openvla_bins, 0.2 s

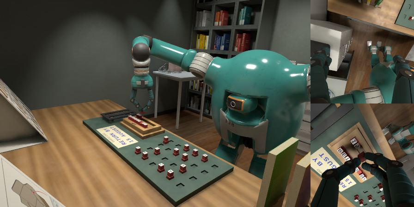R -54 19 881, 1 95 33, 99 -6 14, 3, tips 0 -11 144, 12 13 146, -12 5 145. L 469 -68 485, -5 95 29, -77 -22 60, 126, tips 0 75 145, 12 -74 147, -12 -74 147. Base. Camera 376, 4 -96 -29

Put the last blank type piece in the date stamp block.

128 136 131 128 128 128 0 128 128 128 128 128 128 128 128 128 128 128 128 128 128 128 255 128 128 128 128 128 128 128 128 128 128 128 128
